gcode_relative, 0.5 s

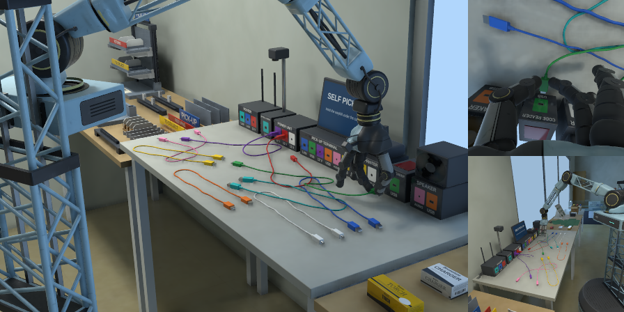R 569 -613 56, 4 -8 -100, 36 93 -6, 12, tips 0 -21 175, 30 95 176, 0 14 177, -30 99 175. Base. Camera -932 -1194 705, 78 53 -33, 55 -83 -4

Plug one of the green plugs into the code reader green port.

G91 G1 X11.3 Y-5.9 Z0.6 A0.0 B0.0 C0.0 S0.2
